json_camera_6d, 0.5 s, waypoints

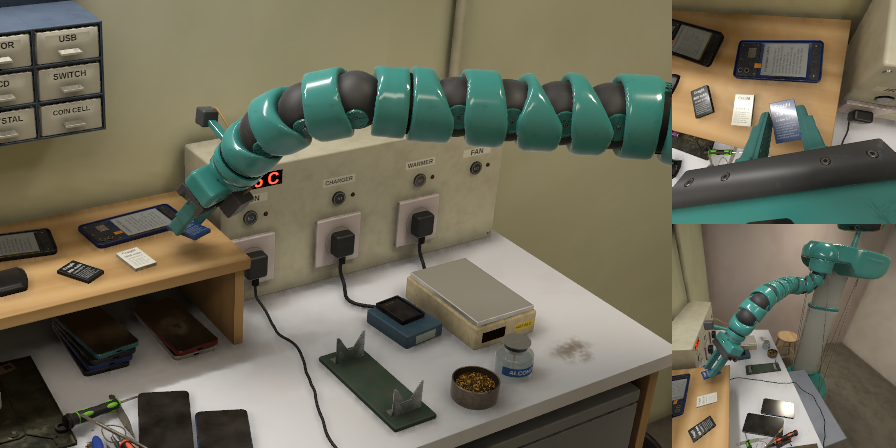R -206 -5 1567, -54 53 65, 57 -34 75, 33. Camera 910, 6 -89 -45
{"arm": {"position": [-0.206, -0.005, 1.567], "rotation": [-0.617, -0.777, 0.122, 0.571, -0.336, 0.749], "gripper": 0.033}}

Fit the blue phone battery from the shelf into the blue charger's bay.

{"arm": {"position": [-0.199, -0.013, 1.560], "rotation": [-0.617, -0.780, 0.102, 0.556, -0.340, 0.759], "gripper": 0.028}}
